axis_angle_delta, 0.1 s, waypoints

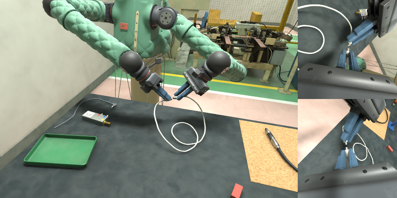R 696 450 119, -21 69 -70, 59 65 47, 12. L 663 492 120, 21 -63 -75, -61 -69 40, 11. Camera 1392 646 534, -80 -32 -51, -38 92 2

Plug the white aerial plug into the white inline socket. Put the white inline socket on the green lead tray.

right position: 0.0 0.0 0.0; gripper: 0.0
left position: 0.5 -0.5 0.0; rotation: 0.63 0.66 0.41 1.2; gripper: 0.0
